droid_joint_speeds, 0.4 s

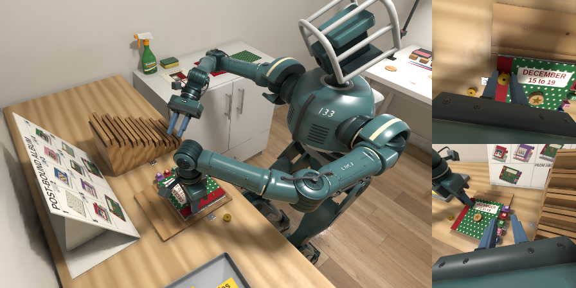R joints 79 69 -66 121 -104 52 21, 515 -200 146, 67 46 -58, 57 -82 0, 28. L joints 91 5 -81 54 -94 98 49, 568 24 51, -1 0 -100, 0 -100 0, 24. Torso joints 255. Base. Camera 775 483 749, -39 -63 -67, -86 51 2

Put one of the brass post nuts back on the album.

[0.00, 0.00, 0.00, 0.00, 0.00, 0.00, 0.00, 0.75, 0.02, 0.01, -0.05, 0.01, 0.03, -0.02, -2.19, 0.83, 0.000, 0.000, 0.000, 0.000]
